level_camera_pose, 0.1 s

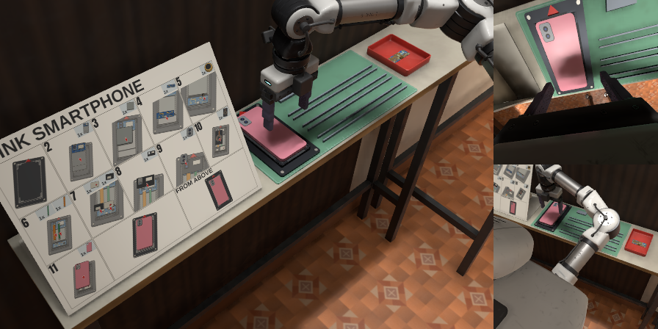R 85 699 787, 0 100 0, 76 0 65, 88. Base. Camera 783, 0 74 68, 100 -1 0
R521675447500600500576500565088 B500500500

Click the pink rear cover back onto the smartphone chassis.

R525669445500600500576500565088
